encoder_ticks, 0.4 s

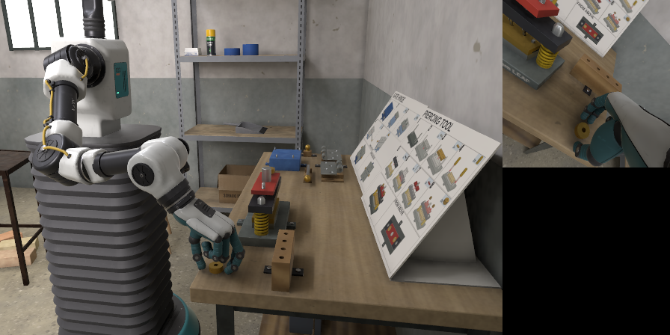R joints 26 47 75 51 -66 -12, 523 -555 17, 0 0 -100, 100 0 0, 39, tips 15 20 124, 24 74 125, 6 74 125, -10 41 66, -22 40 59. Torso joints 333. Base. Camera 705 -1207 411, -16 95 -28, 99 16 -1
2343,2586,2897,2629,1294,1906,39,15,20,124,24,74,125,6,74,125,-10,41,66,-22,40,59,333,0,0,2048

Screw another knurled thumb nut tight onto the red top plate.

2341,2586,2896,2628,1297,1905,31,15,25,124,24,70,125,6,70,125,-10,41,67,-22,40,59,333,0,0,2048
